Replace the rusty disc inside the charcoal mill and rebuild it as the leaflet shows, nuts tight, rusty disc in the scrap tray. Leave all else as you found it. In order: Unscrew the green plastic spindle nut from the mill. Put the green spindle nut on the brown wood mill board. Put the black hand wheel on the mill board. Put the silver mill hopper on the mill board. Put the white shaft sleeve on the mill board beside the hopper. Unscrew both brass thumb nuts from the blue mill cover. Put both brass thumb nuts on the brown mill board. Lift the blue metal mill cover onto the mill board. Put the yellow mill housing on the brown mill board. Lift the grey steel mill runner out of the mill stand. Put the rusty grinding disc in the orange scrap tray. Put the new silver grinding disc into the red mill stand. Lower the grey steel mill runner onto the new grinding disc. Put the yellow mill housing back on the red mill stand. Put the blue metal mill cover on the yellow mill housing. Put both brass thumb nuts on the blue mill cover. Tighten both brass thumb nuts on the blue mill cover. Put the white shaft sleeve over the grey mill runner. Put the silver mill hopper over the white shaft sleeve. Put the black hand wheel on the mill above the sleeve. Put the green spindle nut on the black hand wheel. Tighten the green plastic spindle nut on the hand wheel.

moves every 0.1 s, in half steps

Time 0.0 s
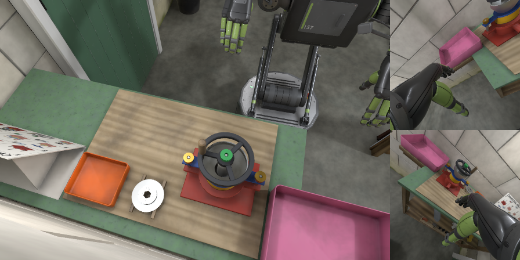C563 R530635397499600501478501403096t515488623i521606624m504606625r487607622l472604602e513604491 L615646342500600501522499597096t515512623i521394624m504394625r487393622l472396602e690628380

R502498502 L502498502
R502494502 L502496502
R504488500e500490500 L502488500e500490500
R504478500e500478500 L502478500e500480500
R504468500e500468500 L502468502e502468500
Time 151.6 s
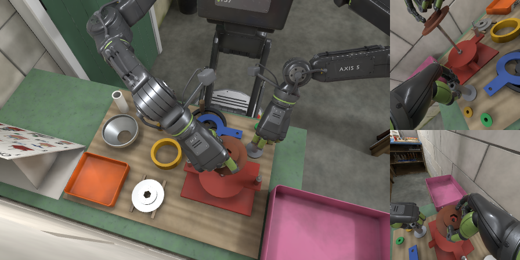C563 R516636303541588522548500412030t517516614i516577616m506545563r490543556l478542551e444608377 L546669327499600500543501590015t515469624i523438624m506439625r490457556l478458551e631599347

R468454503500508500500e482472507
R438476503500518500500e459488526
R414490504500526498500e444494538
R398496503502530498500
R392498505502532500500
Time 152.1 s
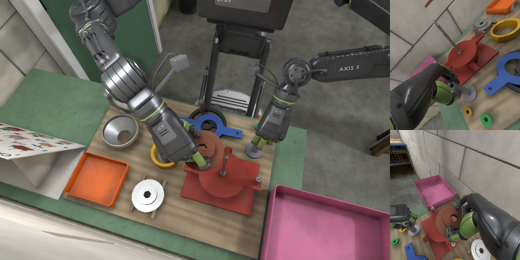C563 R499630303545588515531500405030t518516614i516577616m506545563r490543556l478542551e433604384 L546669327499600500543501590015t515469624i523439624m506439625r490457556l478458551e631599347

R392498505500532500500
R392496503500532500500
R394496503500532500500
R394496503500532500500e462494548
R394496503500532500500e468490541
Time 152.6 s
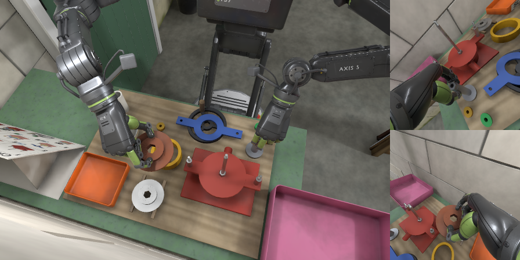C563 R470630303548588501501500400030t518517614i516577616m506545563r490543556l478542551e420604398 L546669327499600500543501590015t515469624i523439624m506439625r490457556l478458551e631599347

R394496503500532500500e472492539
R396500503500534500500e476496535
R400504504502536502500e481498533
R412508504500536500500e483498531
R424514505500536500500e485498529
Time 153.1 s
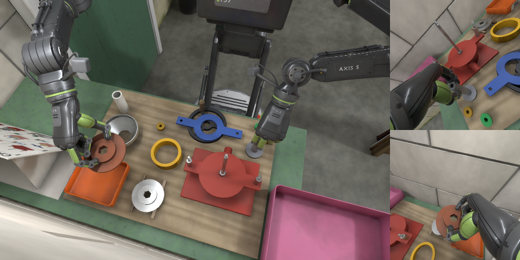C563 R442632303545588486469500405030t518517614i516577616m506545563r490543556l478542551e414603408 L546669327499600500543501590015t515469624i523439624m506439625r490457556l478458551e631599347

R434522505500536500500
R440528503500536500500 L504508502
R438546501502532500500
R436566501502528502500t501522494i503478491
R444584502500528502500
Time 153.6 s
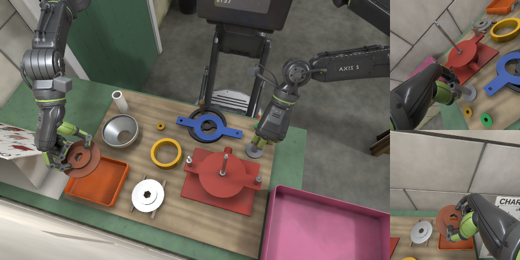C563 R424644303539588473442501419030t518517614i516577616m506545563r490543556l478542551e411606413 L546669327499600500543501590015t515469624i523439624m506439625r490457556l478458551e631599347

R460592502500526500500
R478598503500526500500
R490596502500524500500e510534492
R498590502500520500500e513534489
R500576500500518502500e515534487
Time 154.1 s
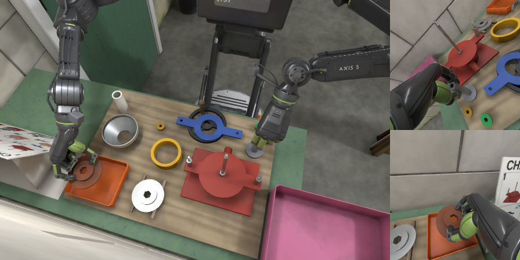C563 R417670303532588465425501434030t517516614i516577615m506545563r490543556l478542551e413615413 L546669327499600500543501590015t515469624i523439624m506439625r490457556l478458551e631599347

R504558502e512530491 Lt504474490i499510497
R504534500e508516494
R502514502e504508496
R502502502e502504498
Re500498498
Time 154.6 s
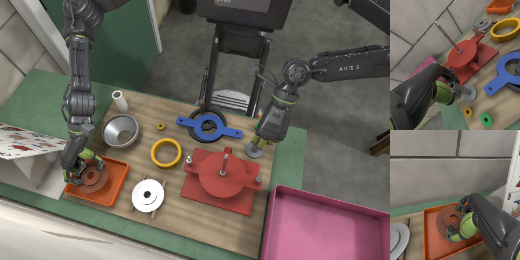C563 R417680303530588464422501437030t517516614i516577615m506545563r490543556l478542551e415620411 L546669327499600500543501590015t515469624i524439625m506439625r490457556l478458551e631599347

hold
hold
hold
R506512504
R510530506
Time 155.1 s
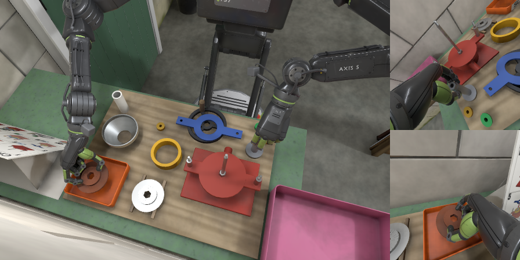C563 R417681303530588464422500437030t517516614i516577615m506545563r490543556l478542551e415620411 L546669327499600500543501590015t515468624i524438625m506439625r490457556l478458551e631599347

R510540504
R504534502
R502528500
R500518502498502500500
R502506502
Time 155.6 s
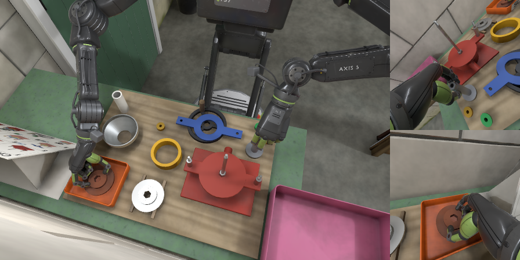C563 R418690304530588463422500437030t517516614i516577615m506545563r490543556l478542551e417625410 L546669327499600500543501590015t515468624i524438625m506439625r490457556l478458551e631599347

hold
R502500502
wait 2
R502500500t501518495i501484494
R502496500t500506499i500494499
R502478502t500499502i500501502
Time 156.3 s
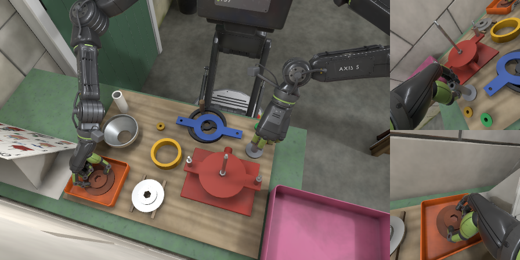C563 R419690304530588463422500437030t516516614i515577615m506545563r490543556l478542551e417625410 L546669327499600500543501590015t515468624i524438625m506439625r490457556l478458551e631599347

R502458502t501496505i501503506
R510438498t500494509i500505510m500500501r500500501e488470499
R520436497502498500500t500493507i500508507m500499505r500499502l500499504
R541452486502490500500t499495504i499507503m500500506r500498506l500499503
R559474477500482500500t499495501m500500506r500499504l501498506
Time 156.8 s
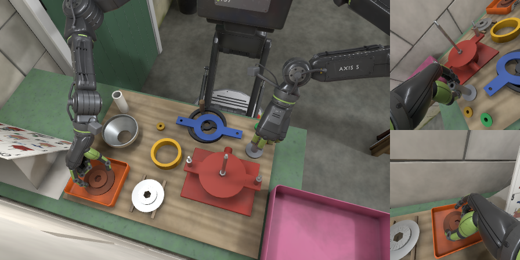C563 R425677302531588465425500434042t516508624i515586624m506544568r490541560l478541554e415619410 L546669327499600500543501590015t515468624i524438625m506439625r490457556l478458551e631599347

R581490470500476500500i499503500m500500506r500497504l501499504
R596494464500474500500i500502499m500499505r500498503l500500503e524498459
R602496462500474500500r500499503l500500502
R598498464500476500500t499499499m500500502r500500502
R583498470498478500500i500501500r500500502
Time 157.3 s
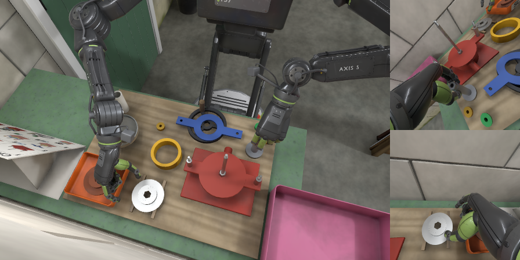C563 R450676293539588473442501418046t515505623i515589623m506543574r490539564l478539559e422620399 L546669327499600500543501590015t515468624i524438625m506439625r490457556l478458551e631599347

R565500477498480500500t500499499r500500502l501500501
R543508486t501499500r500501501
R524516491500496500500r500501501
R510514496
hold
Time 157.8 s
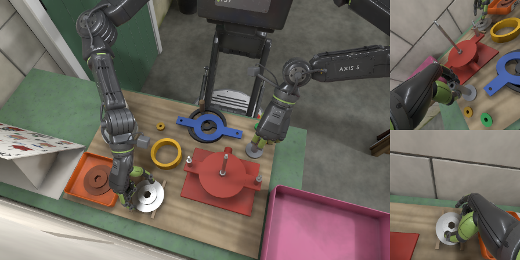C563 R458679289540588476448500414048t515504623i515589624m506544574r490540566l479540560e427622394 L546669327499600500543501590015t515468624i524438625m506439625r490457556l478458551e631599347

hold
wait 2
R506510508t500503496i500497497
R509524512t500509501i500490500m500500499r500500499l500500499
R508536510t499500500i500498497m500499500r499500500l500499500e506514498
R504540504t497500498m500500501
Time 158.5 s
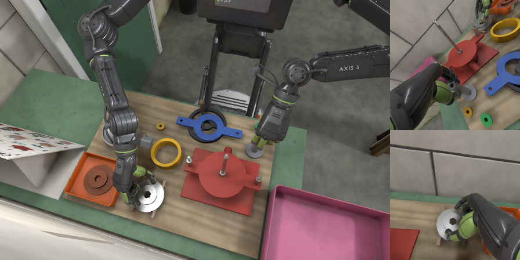C563 R460684291541588476448500414039t515509623i515583622m506544574r490540565l479539559e428625395 L546669327499600500543501590015t515468624i524438625m506439625r490457556l478458551e631599347

R500534500m500500501r500500501
R500522500i500502499
R500510502t501500499
Lm500509496
hold
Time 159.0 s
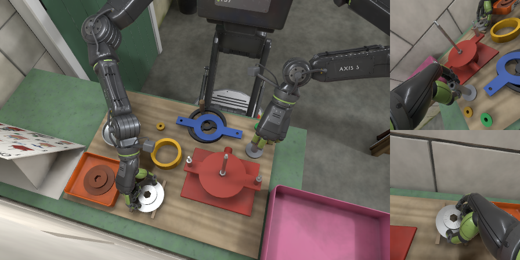C563 R459689291541588476448500414042t514508619i515586620m506543575r490540566l479539560e429627395 L546669327499600500543501590015t515468624i524438625m506439625r490457556l478458551e631599347

R502502500500500502500
R502500500t500499500
Rt500499499
hold
hold
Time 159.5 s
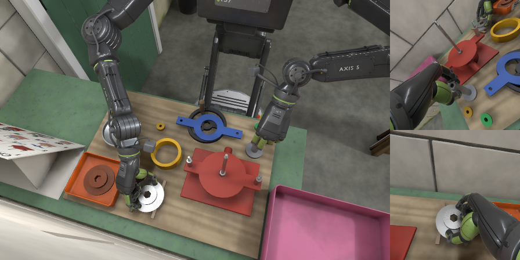C563 R460689291540588476448500414043t515507618i515586620m506543575r490540566l479539560e429627394 L546669327499600500543501590015t515468624i524438625m506439625r490457556l478458551e631599347

R500502502t500502497i500496493
R500506502t500505496i500497497
R500508500t501513498i501488499m500500498r500501498l500501499
R500508500t501523495i502480497m500500497r500500497l501500497
Rt502527493i504474492m500500497
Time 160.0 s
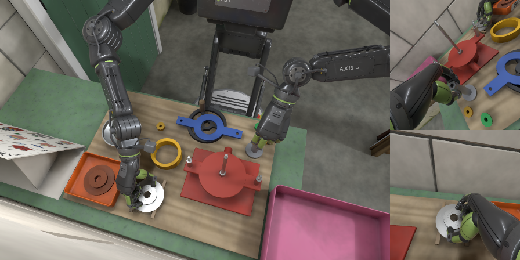C563 R460690291540588475449499414033t516514615i516579617m506544573r490540564l479539558e430628394 L546669327499600500543501590015t515468624i524438625m506439625r490457556l478458551e631599347

Ri503476491m500500497r500500497l501500497
Ri503477492m500500497r500500497
Rt501524494i502478493m500500497r500500497l500500497
Rt501523495i502480494m500500497r500500497l500500498
Rt501521496i502481495m500500497l500500498
Rt501520496i502483495m500500497r500501497l500501498
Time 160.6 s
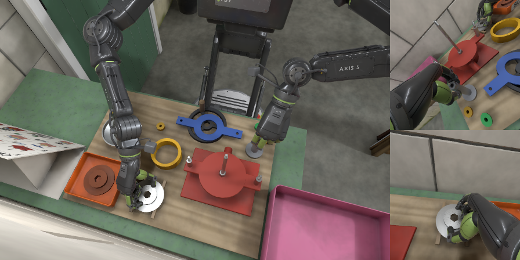C563 R460690291540588475449499414032t516514614i516578616m506544567r491540559l479539554e430628394 L546669327499600500543501590015t515468624i524438625m506439625r490457556l478458551e631599347

Rt501518497i502484496m500500497
Rt501521496i502482495m500500497
R500502502t502524495i503478494m500501498r499501499l500501499
R500498502t502525495i503478493m500501498
R500496502t502525493i503477491l500501499
R500492502t501525493r500501499l500501499
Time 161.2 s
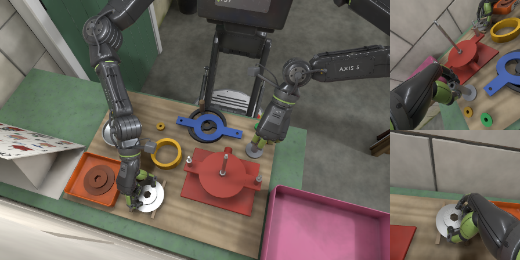C563 R460690291540588476448500414032t516514614i516579616m506545563r490541557l478541552e430628394 L546669327499600500543501590015t515468624i524438625m506439625r490457556l478458551e631599347

R500490502
R500486500
R500486502
R500482502
R500478500
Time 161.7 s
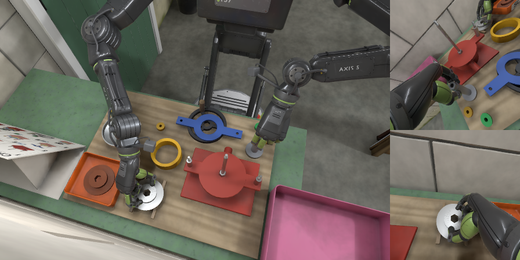C563 R460688291540588476448500414031t514515614i516576614m506545563r490542556l478542551e429627395 L546669327499600500543501590015t515468624i524438625m506439625r490457556l478458551e631599347

R500480500t504524492i502480493r500501499
R500484502
hold
hold
hold
hold
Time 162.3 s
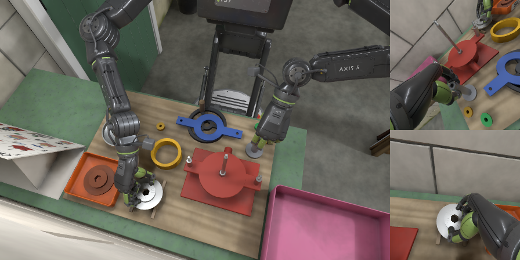C563 R459686291540588476448500414031t514515614i515576614m506545563r490543555l478542551e428626395 L546669327499600500543501590015t515468624i524438625m506439625r490457556l478458551e631599347

R500476500
R500452502
R500424502500494500500e484460499
R502408502500488500500e482448497
R500394500500486500500e482446501
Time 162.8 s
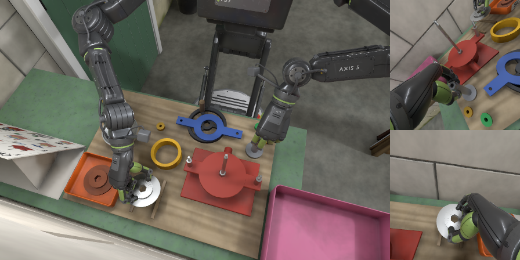C563 R459672291541588477452500412031t514515614i515576614m506545563r490543555l478542551e425618395 L546669327499600500543501590015t515468624i524438625m506439625r490457556l478458551e631599347

R502392502500484500500t505524493i503480494e486450499
R502388502500482500500e490450498
R506390502500482500500e494452496
R520394505500482500500e500454490
R536404510500478500500
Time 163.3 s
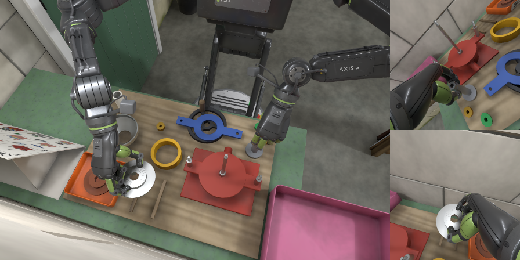C563 R461644291544588484466500406031t516515614i515576614m506545563r490543555l478542551e422606395 L546669327499600500543501590015t515468624i524438625m506439625r490457556l478458551e631599347

R550424510500472500500
R556448510500468500500
R561466513500466500500
R567476513500464500500
R579486516500462500500
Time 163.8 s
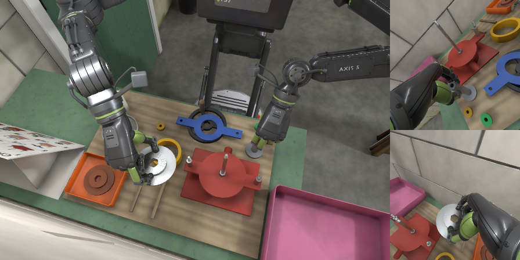C563 R477632295547588497495500400031t516515614i515576614m506545563r490543555l478542551e426602390 L546669327499600500543501590015t515468624i524438625m506439625r490457556l478458551e631599347

R587492518500464500500
R591494518500464500500e533500469
R593496518500464500500e540502466
R591496518500464500500e546504462
R589496518500464500500e548502464
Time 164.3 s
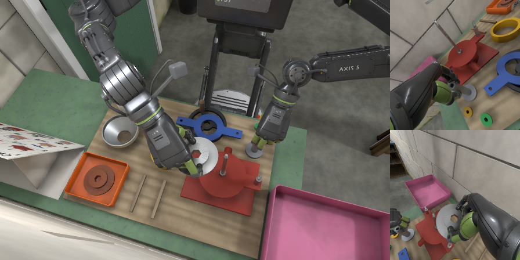C563 R501631300545588514529500404031t516515614i515576614m506545563r490543555l478542551e436603382 L546669327499600500543501590015t515468624i524438625m506439625r490457556l478458551e631599347

R577496515500468500500
R561496513500474500500
R538498508500484500500 Lt504474490i497511496
R522502505500490498500
R510508504t502525492i503481494
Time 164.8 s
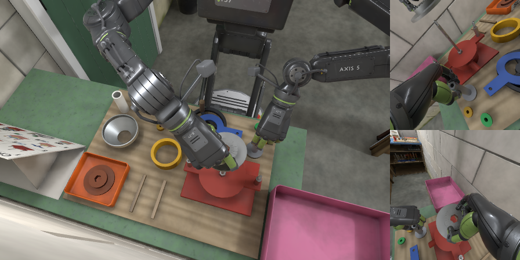C563 R516632302541588523548500413031t516515614i515576614m506545563r490543555l478542551e445604376 L546669327499600500543501590015t516468624i523438625m506439625r490457556l478458551e631599347

R506514504
hold
R500500502
hold
hold
hold
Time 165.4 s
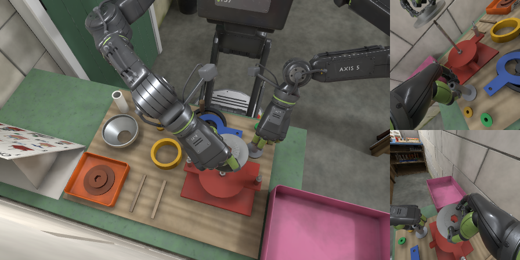C563 R517634303541588523549500413031t515515614i515577614m506545563r490543555l478542551e445606376 L546669327499600500544501590015t516468624i523438625m506439625r490457556l478458551e631599347

R502502500506500504500
R502508500512500509500
R504514500512500509500
R502518500510500506500
R500526500
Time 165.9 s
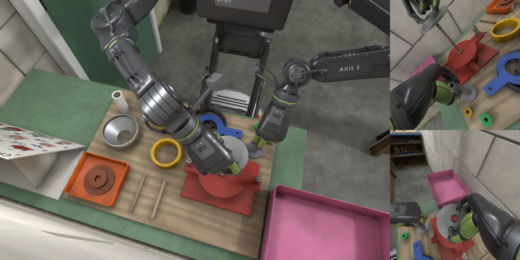C563 R517638303536588531549511413031t515515614i515577614m506545563r490543555l478542551e449605374 L546669327499600500544501590015t516468624i523438625m506439625r490457556l478458551e631599347

R498534500
R498552502
R498566500e502532504
R498582500e506538504
R498588500e510546504 Lt503474490i499511497m500508497
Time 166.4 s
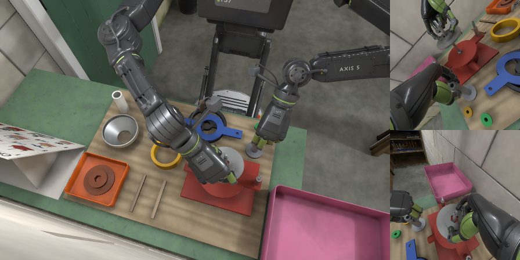C563 R517657302536588531549511413031t515515614i515577614m506545563r490543555l478542551e450612374 L546669327499600500544501590015t516468624i523438625m506439625r490457556l478458551e631599347

R500580502e512544505
R500566502e512534503
R500542500
R498526502
R498510502
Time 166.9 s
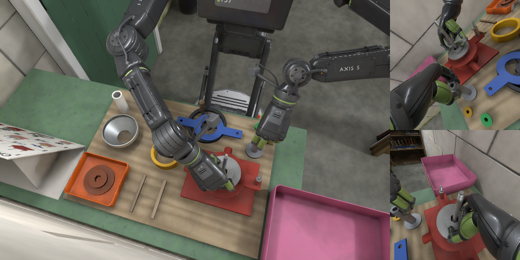C563 R517671303536588531549511413031t515515614i515577614m506545563r490543555l478542551e452621375 L546669327499600500543501590015t516468624i524438625m507438625r490457556l478458551e631599347

hold
hold
Rt505524492i503481495
hold
hold
hold
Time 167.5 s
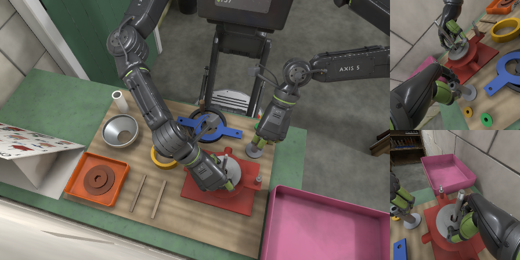C563 R517671303536588531549511413031t516515614i515577614m506545563r490543555l478542551e453621375 L546669327499600500543501590015t516468624i524438625m507438625r490457556l478458551e631599347

hold
R498494502
hold
hold
R498496502
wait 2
R498500504500502498500
R496504504498504498500
R496506504
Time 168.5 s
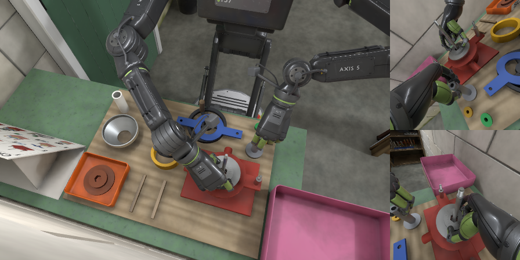C563 R517672303537588530548510413031t517515613i515577614m506545563r490543555l478542551e451622376 L546669327499600500543501590015t516468624i524438625m507438625r490457556l478458551e631599347

R498508502
R500508502t502524492
R500506502
R500506502
R500506500
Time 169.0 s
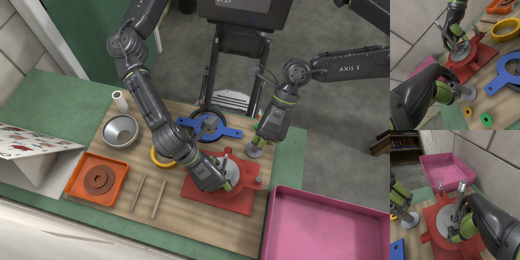C563 R517675303537588530547510412031t516515613i515577614m506545563r490543555l478542551e452624376 L546669327499600500543501590015t516468624i524438625m507438625r490457556l478458551e631599347

hold
R498500502
R498496502 L500496502500500500500
hold
hold
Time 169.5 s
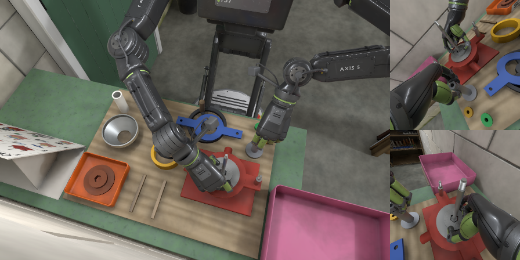C563 R517675303537588530547510413031t516515613i515577614m506545563r490543555l478542551e452624376 L546669327499600499543501590015t516468624i524437625m507438625r490457556l478458551e631599348

hold
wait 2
Rt501513497i502489498
R500494502t500501500i500499500
R500476502t500498504i500502504
R500454504t500496507i499503507
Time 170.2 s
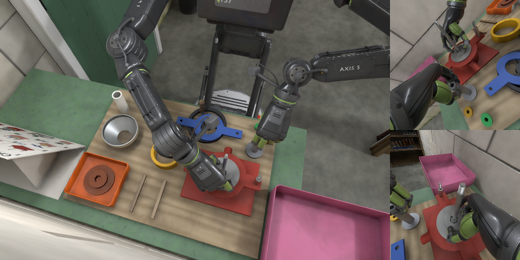C563 R517672303537588530547509412033t516514616i515578617m506545563r490543555l478542551e451623376 L546669327499600500543501590015t516468624i524437625m507438625r490457556l478458551e631599348

R498426504t500494509i500506509m500499503r500499502l500499501
R498408506t500495506i500507505m500499506r500498506l501497503 L498498502
R498394504t499496503i500506502m500500507r500499504l500499504 Lt502475491i498513496
R500394504t499496501i500504500m500500506r500498504l500499503e494446492
R500396504i500503500m500500505r500499505l500500505e498440490
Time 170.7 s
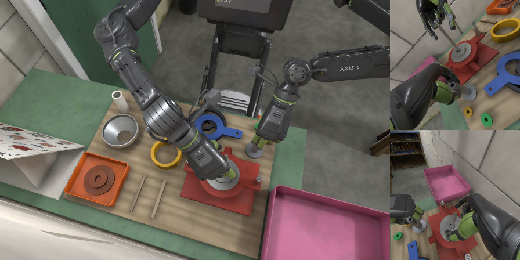C563 R517647303537588529547509412045t515506624i515588624m506544571r490540561l478540555e448612375 L546669327499600500543501590015t516468624i524438625m507438625r490457556l478458551e631599348

R498402504m500500504
R492418510498500500500l501500504
R483440517494502502500r500500502 L500496502
R459466532488504503500 L500478502
R438484547480506505500 L498456502
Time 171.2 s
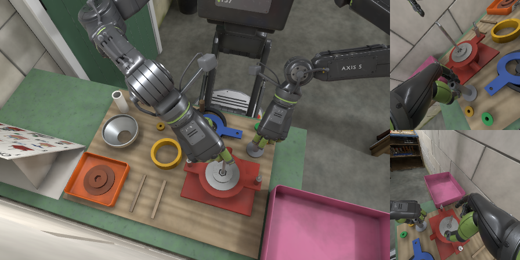C563 R511631307536591522545504411047t515505623i515589624m506544574r490540566l479539559e442602378 L547667327499600500543500590015t515467624i524437626m507437626r490457556l478458551e631598348

R421494561474508507500 L496424502
R415496568470510507500e404504588 L498402502i497513495m499511496
R413500570470510507500 L498392504e504446510
R415504570470510509500 L500390504500500498500e502444510
R421514563470510509500 L500388500e501444512
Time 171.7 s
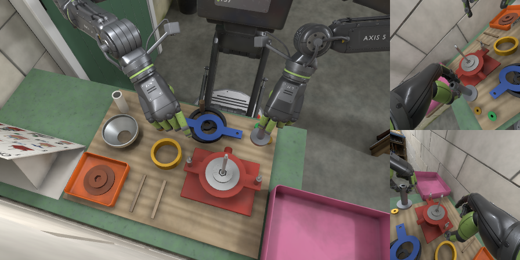C563 R488631323530595492537481409047t515505623i515589624m506544574r490540566l479539559e417603403 L546641327499600500543501590015t515467624i524437625m506437626r490457556l478458551e634586350

R429524557468512509500 L500390498e501448514
R438536551468512509500 L498390498e499448514
R446550546472510509500 L496392498
R454572538478508507500 L484402489
R463588530480506505500 L469416475
